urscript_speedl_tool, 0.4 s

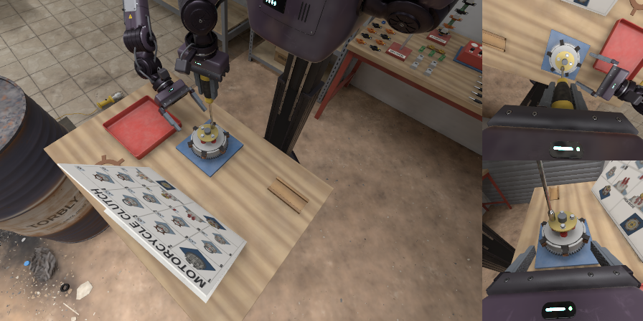R -150 603 490, 64 54 -55, -66 0 -75, 110. L -73 436 447, 0 100 1, -90 0 43, 29. Base. Camera 1539, 4 88 47, 100 -4 0

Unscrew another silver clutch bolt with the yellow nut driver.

speedl(in_tool([0.000, 0.000, 0.000, 0.00, 0.00, 0.00]), a=5) # right
rq_move(0) # right
speedl(in_tool([0.000, -0.005, -0.001, -0.03, 0.00, -2.09]), a=5) # left
rq_move(254) # left
set_base([0.000, 0.000, 0.000])
